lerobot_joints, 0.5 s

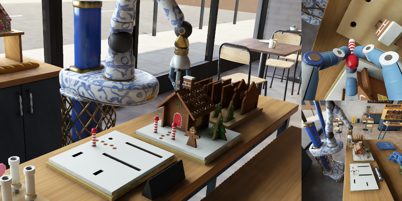R joints 28 10 42 137 -10 36 25, 351 65 114, 0 1 -100, 100 -4 -1, 7, tips 0 -11 146, 10 6 146, -11 6 146. Torso joints 578. Base. Camera 1177 -1193 573, -58 75 -33, 78 63 6
{"j1.pos": 27.7, "j2.pos": 10.2, "j3.pos": 42.1, "j4.pos": 136.7, "j5.pos": -10.4, "j6.pos": 36.3, "j7.pos": 24.6, "grip.pos": 5, "thumb_x.pos": 0.0, "thumb_y.pos": -10.7, "thumb_z.pos": 145.9, "index_x.pos": 10.3, "index_y.pos": 5.7, "index_z.pos": 145.8, "middle_x.pos": -10.7, "middle_y.pos": 5.5, "middle_z.pos": 146.0, "t1.pos": 578.2, "forward.pos": 0.0, "left.pos": 0.0, "turn_left.pos": 0.0}

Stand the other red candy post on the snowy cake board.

{"j1.pos": 48.6, "j2.pos": 10.9, "j3.pos": 36.5, "j4.pos": 133.8, "j5.pos": -10.0, "j6.pos": 38.5, "j7.pos": -3.3, "grip.pos": 0, "thumb_x.pos": 0.0, "thumb_y.pos": -4.1, "thumb_z.pos": 142.2, "index_x.pos": 0.2, "index_y.pos": 0.3, "index_z.pos": 139.9, "middle_x.pos": -0.2, "middle_y.pos": -0.7, "middle_z.pos": 139.9, "t1.pos": 579.2, "forward.pos": 0.0, "left.pos": 0.2, "turn_left.pos": 0.0}
